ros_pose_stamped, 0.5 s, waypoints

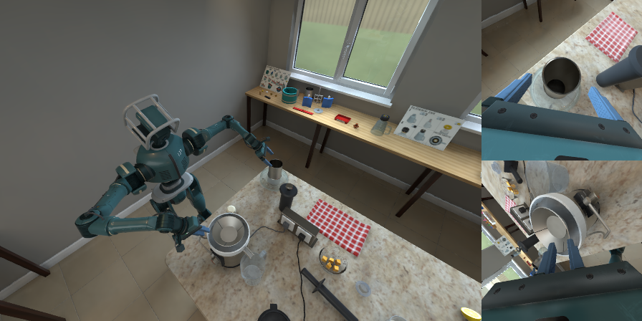R 543 -125 305, 26 54 -80, -43 -68 -60, 22. L 427 533 219, 57 36 -74, 54 -84 0, 110. Base. Camera 973 -314 1161, -51 51 -69, 73 68 -3
right_pose: {position: {x: 0.5430, y: -0.1253, z: 0.3047}, orientation: {x: -0.914, y: 0.255, z: -0.054, w: 0.312}}
right_gripper: {position: 0.0224}
left_pose: {position: {x: 0.4273, y: 0.5326, z: 0.2192}, orientation: {x: -0.895, y: -0.259, z: -0.349, w: 0.102}}
left_gripper: {position: 0.1100}
base: {forward: 0.0000, left: 0.0000, turn_left: 0.000}

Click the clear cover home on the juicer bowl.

right_pose: {position: {x: 0.5430, y: -0.1250, z: 0.3046}, orientation: {x: -0.914, y: 0.254, z: -0.054, w: 0.312}}
left_pose: {position: {x: 0.4740, y: 0.5622, z: 0.1500}, orientation: {x: -0.895, y: -0.259, z: -0.349, w: 0.102}}
base: {forward: -0.0001, left: 0.0001, turn_left: 0.000}
